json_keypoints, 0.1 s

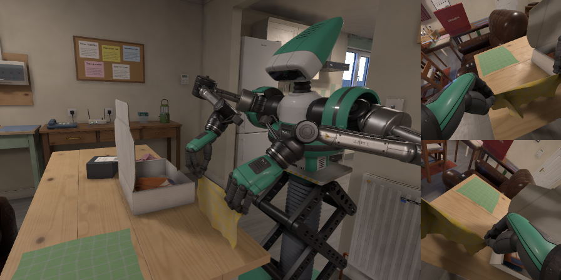R 490 12 948, -1 9 -100, 100 -1 -1, 0, tips 14 42 124, 22 50 126, 5 50 125, -13 47 122, -28 49 110. L 488 214 947, -1 -37 -93, -100 -1 1, 0, tips 16 -48 121, 16 -60 126, 3 -55 124, -12 -51 121, -28 -53 109. Base. Camera 796 638 1205, -47 -86 -21, -88 47 3
{"right": {"points": [491.5, 1.9, 1067.7, 480.4, 12.3, 948.3, 500.4, 12.1, 948.1], "thumb": [14.1, 41.9, 124.0], "index": [22.2, 50.3, 125.7], "middle": [4.7, 49.8, 124.9], "ring": [-12.9, 46.9, 121.5], "little": [-27.8, 49.2, 109.6]}, "left": {"points": [488.9, 258.7, 1058.6, 478.2, 213.9, 947.3, 498.2, 214.0, 947.2], "thumb": [15.7, -47.6, 120.6], "index": [15.9, -60.2, 125.8], "middle": [3.1, -55.5, 124.5], "ring": [-12.1, -51.0, 121.3], "little": [-27.8, -52.7, 109.0]}, "base": [0.0, 0.0, 0.000]}

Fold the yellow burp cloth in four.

{"right": {"points": [491.5, 1.8, 1067.8, 480.4, 12.2, 948.3, 500.4, 11.9, 948.1], "thumb": [20.2, 78.0, 103.8], "index": [18.0, 27.0, 113.6], "middle": [5.2, 39.6, 119.1], "little": [-27.8, 50.0, 109.5]}, "left": {"points": [488.9, 258.8, 1058.6, 478.2, 213.9, 947.4, 498.2, 214.0, 947.2], "thumb": [19.3, -71.6, 106.4], "index": [19.2, -37.2, 116.4], "middle": [4.3, -46.6, 119.8], "ring": [-12.1, -50.9, 121.3], "little": [-27.7, -52.7, 109.1]}, "base": [0.0, 0.2, 0.000]}
